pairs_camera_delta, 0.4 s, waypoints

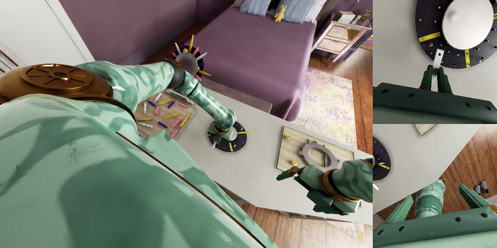R 361 220 429, 0 55 84, 67 62 -40, 110. L 164 92 736, 0 55 84, 90 36 -23, 13. Base. Head 48 57. Camera 737, 0 -54 -84

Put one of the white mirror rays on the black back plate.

R: position x=-1 y=+0 z=+0 | L: position x=+21 y=+9 z=+6 rotation rx=-0.1 ry=+8.0 rz=+12.3 grip=-13 | base forward=+0 left=+0 turn_left=+0.0
